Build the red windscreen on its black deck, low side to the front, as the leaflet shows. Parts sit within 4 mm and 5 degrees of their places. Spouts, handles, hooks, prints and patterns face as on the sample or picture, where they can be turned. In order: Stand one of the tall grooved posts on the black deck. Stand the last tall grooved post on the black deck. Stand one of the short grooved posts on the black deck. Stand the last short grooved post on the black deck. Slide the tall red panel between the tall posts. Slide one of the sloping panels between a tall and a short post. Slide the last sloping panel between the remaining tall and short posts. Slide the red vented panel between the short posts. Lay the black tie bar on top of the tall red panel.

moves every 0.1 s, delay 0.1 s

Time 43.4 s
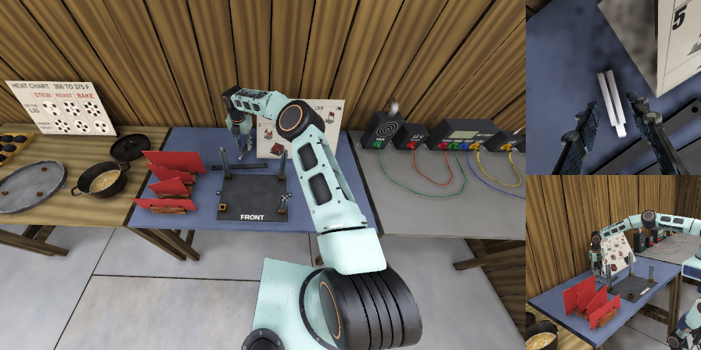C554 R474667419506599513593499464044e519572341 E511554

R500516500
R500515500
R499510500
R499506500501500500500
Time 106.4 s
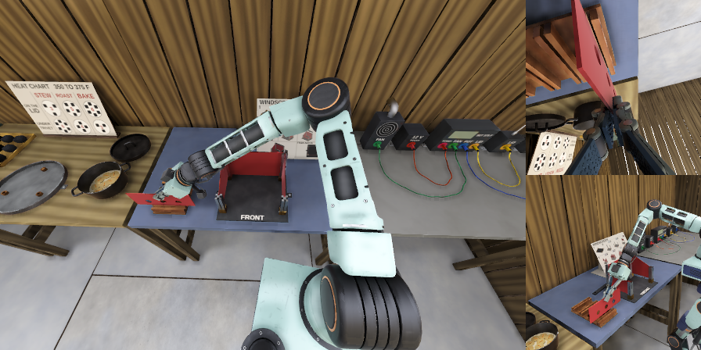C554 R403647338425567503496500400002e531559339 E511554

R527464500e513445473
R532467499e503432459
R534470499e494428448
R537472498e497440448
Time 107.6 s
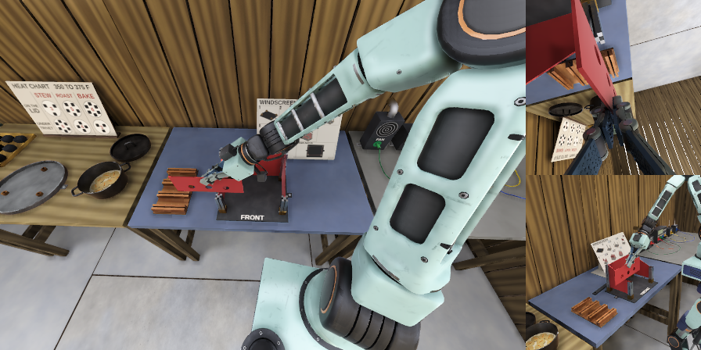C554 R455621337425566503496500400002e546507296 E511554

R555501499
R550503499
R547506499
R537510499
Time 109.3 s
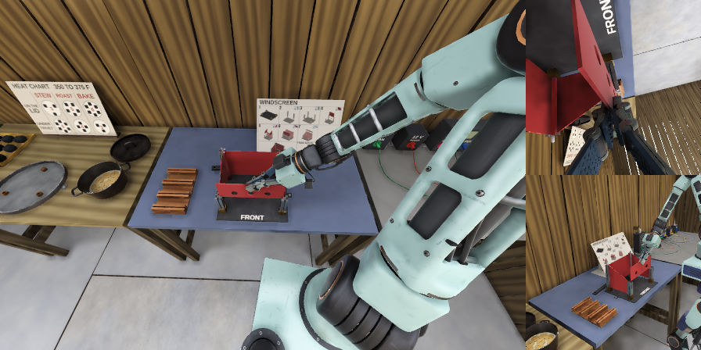C554 R488631335425566503496499400002e559509292 E511554

R500504500
hold
R500500500
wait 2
R500506500
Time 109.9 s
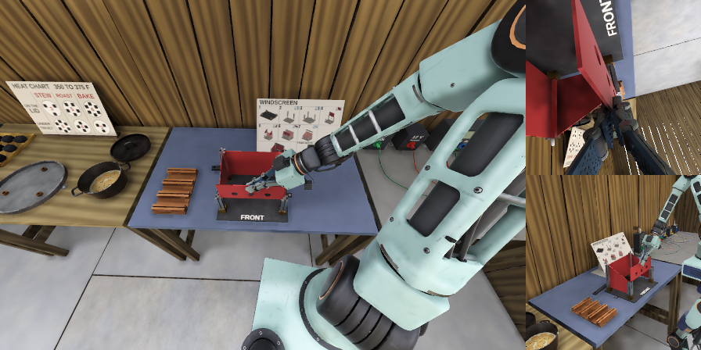C554 R488632336425566503496499400002e560510294 E511554

R500513500
R501521500
R501527500
R500529500
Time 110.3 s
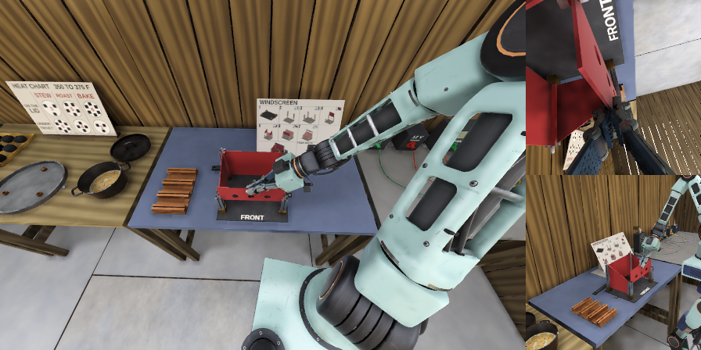C554 R488639336425566502496499400002e566517302 E511554

R500528500
R501523500
R501517500
R500511500
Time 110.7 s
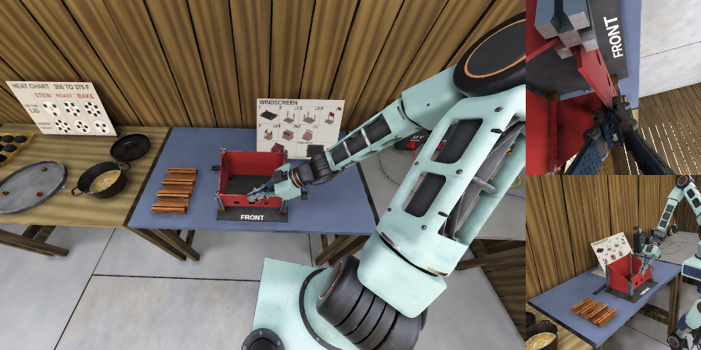C554 R488650335425566502496499400002e573527309 E511554

R500507500
hold
hold
R500501500500500500516
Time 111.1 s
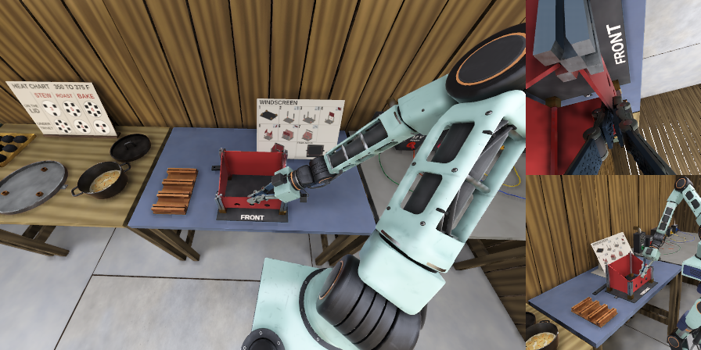C554 R488653335425566502496499400002e574529311 E511554

hold
hold
hold
hold
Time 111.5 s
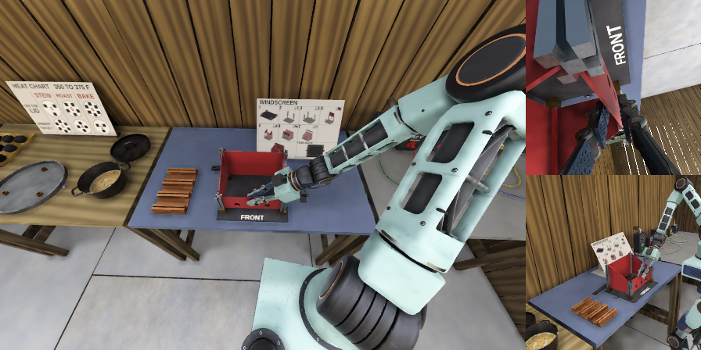C554 R488653335425566503496499400022e574529311 E511554

hold
R500494501
R499487503
R497477507500499500500
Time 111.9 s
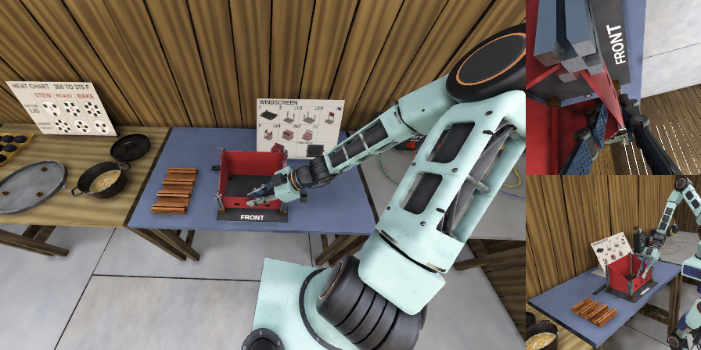C554 R488652336425566503496499400022e574528310 E511554

R495469514500499501524e474473486
R492465524500499502500
R490464533500499502500
R488468539500498502500
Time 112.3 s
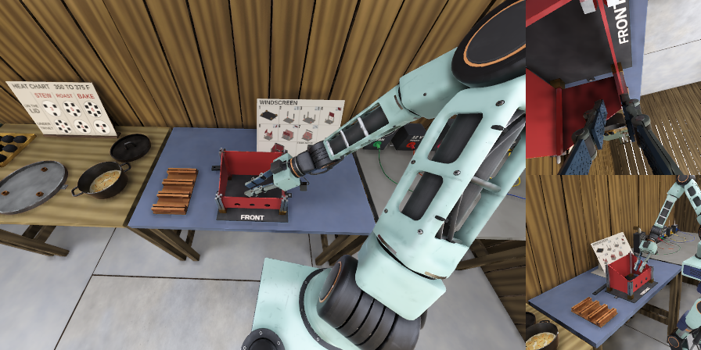C554 R486640342425566502497500400029e564518305 E511554

R487471543500498503500
R486474545500498504500
R486477547500498504500
R485483547500498503500
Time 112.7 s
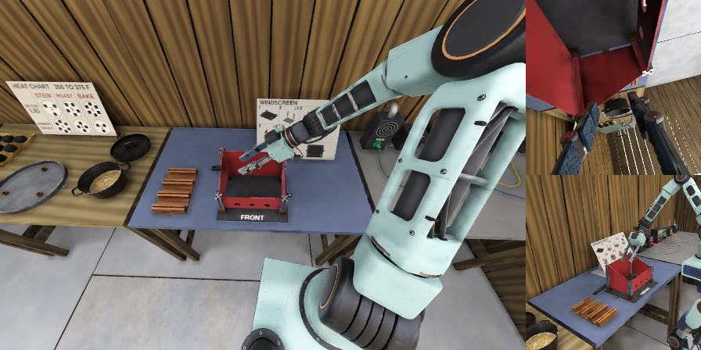C554 R480626363422562499501499400046e556518309 E511554

R485490548500499503500
R486501547501499504500
R487512543501499504500
R490526534
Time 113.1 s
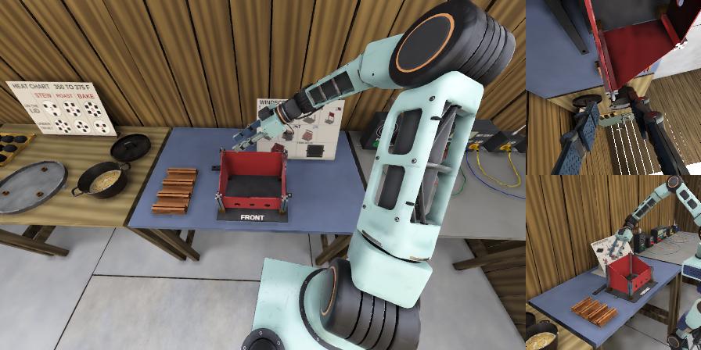C554 R474623383419559496504499400046e553531322 E511554

R493538524501500502500
R496547514e498537523
R498552508
R499554505
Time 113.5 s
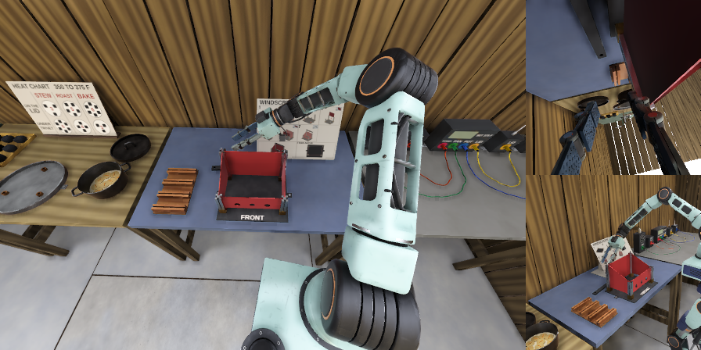C554 R471638392418557495506499400046e552543331 E511554

R500554505
R499548504500500500500
R499540503
R500528502
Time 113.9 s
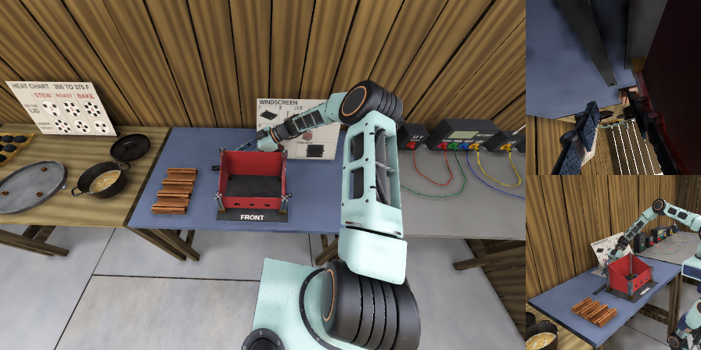C554 R470660394418557494506499400046e552560338 E511554

R500517501
R500507500
hold
hold
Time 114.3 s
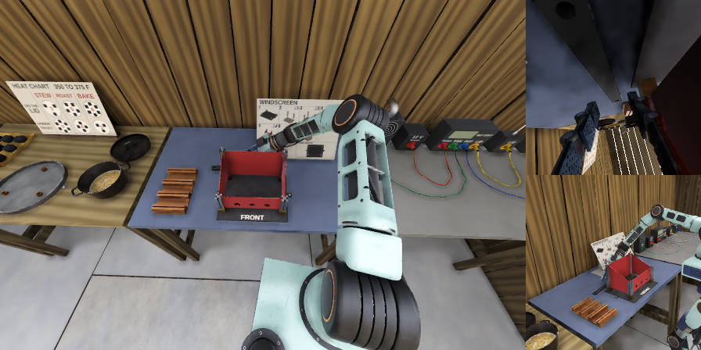C554 R470669394418557495506499400046e552568340 E511554

hold
hold
R500503501
R500507501
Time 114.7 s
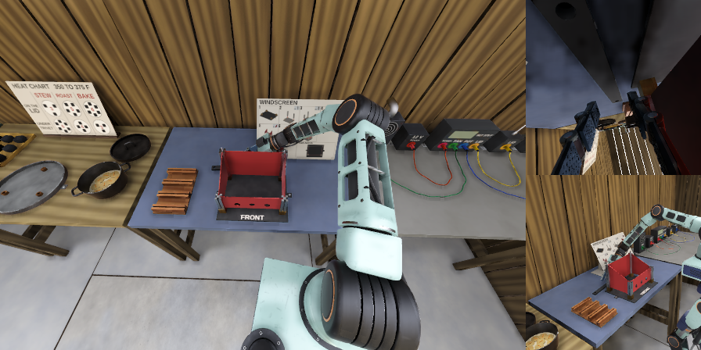C554 R470669395418557495506499400046e552567340 E511554

R500512500
R500514500
R500512500
R500508500
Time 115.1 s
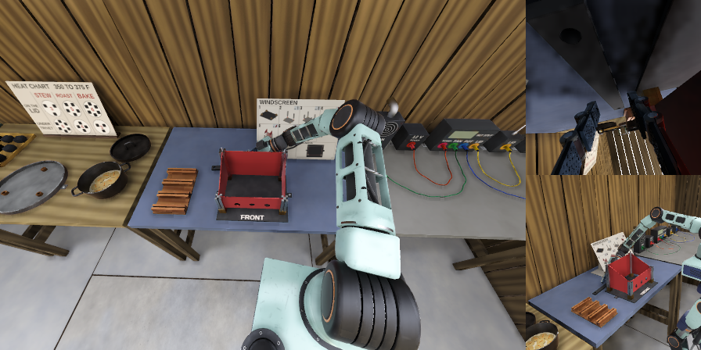C554 R470674395418557495506499400046e551572341 E511554

hold
hold
R500500500
R500500500500501500460
R500500500500500500460
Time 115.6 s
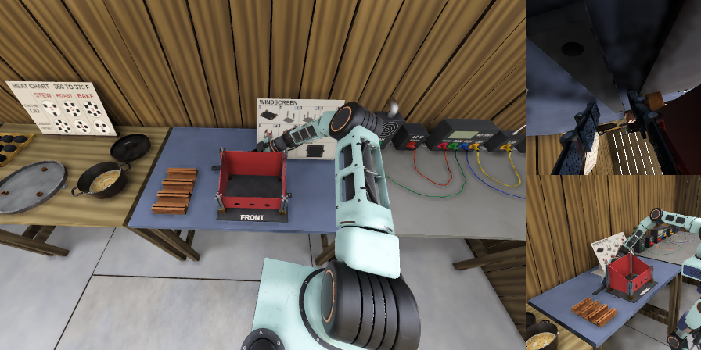C554 R470675395418557495506499400046e551573341 E511554

R500500500500500500460
R500500501500500500464
R500500500
hold
